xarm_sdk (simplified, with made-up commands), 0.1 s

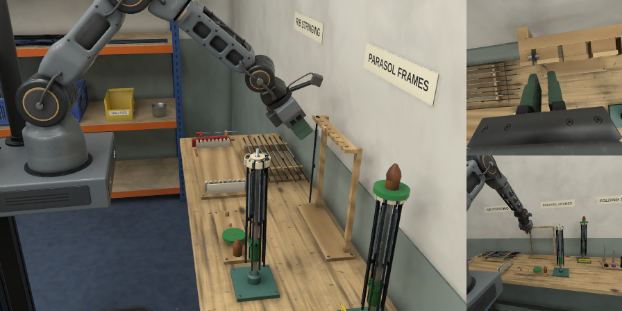R 661 -47 244, 60 0 -80, 1 -100 1, 14. Camera 296 -1070 654, 17 90 -41, 98 -18 0
arm.set_servo_cartesian([661.2, -46.6, 243.9, 179.1, -37.1, 1.1])
arm.set_gripper_position(125)

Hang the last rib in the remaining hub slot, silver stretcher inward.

arm.set_servo_cartesian([678.8, -45.3, 244.8, 179.2, -37.3, 1.4])
